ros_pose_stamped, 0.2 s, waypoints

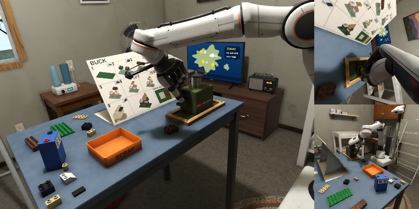R 605 89 99, -33 -35 -88, 72 -70 0, 16, tips 22 40 176, 22 94 178, 9 62 105, -14 57 93, -30 56 84. Base. Camera 57 679 398, 71 -60 -37, -67 -74 -9
pose: {position: {x: 0.6045, y: 0.0886, z: 0.0994}, orientation: {x: 0.893, y: 0.375, z: -0.228, w: 0.098}}
gripper: {position: 0.0164}
thumb: {thumb_x: 0.0219, thumb_y: 0.0401, thumb_z: 0.1762}
index: {index_x: 0.0216, index_y: 0.0937, index_z: 0.1778}
middle: {middle_x: 0.0091, middle_y: 0.0619, middle_z: 0.1049}
ring: {ring_x: -0.0138, ring_y: 0.0566, ring_z: 0.0935}
little: {little_x: -0.0302, little_y: 0.0560, little_z: 0.0840}
base: {forward: 0.0000, left: 0.0000, turn_left: 0.000}

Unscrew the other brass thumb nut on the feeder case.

pose: {position: {x: 0.6039, y: 0.0887, z: 0.0971}, orientation: {x: 0.912, y: 0.316, z: -0.247, w: 0.084}}
gripper: {position: 0.0165}
thumb: {thumb_x: 0.0209, thumb_y: 0.0402, thumb_z: 0.1761}
index: {index_x: 0.0214, index_y: 0.0930, index_z: 0.1777}
middle: {middle_x: 0.0088, middle_y: 0.0624, middle_z: 0.1047}
ring: {ring_x: -0.0138, ring_y: 0.0563, ring_z: 0.0935}
little: {little_x: -0.0298, little_y: 0.0553, little_z: 0.0839}
